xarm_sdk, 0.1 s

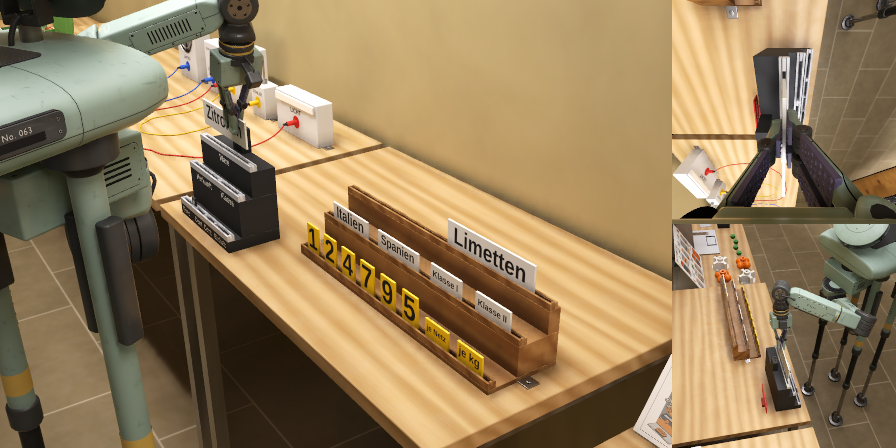R 644 123 1036, 10 23 -97, -92 40 0, 3. Base. Camera -468 -918 1523, 73 53 -43, 57 -82 -4
arm.set_servo_cartesian([644.1, 123.3, 1036.3, -179.9, 14.9, -113.6])
arm.set_gripper_position(20)
base.move(0.0, 0.0, 0.0)

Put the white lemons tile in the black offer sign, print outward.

arm.set_servo_cartesian([643.8, 124.1, 1033.6, -179.8, 14.9, -113.5])
arm.set_gripper_position(0)
base.move(-0.2, 0.0, 0.0)
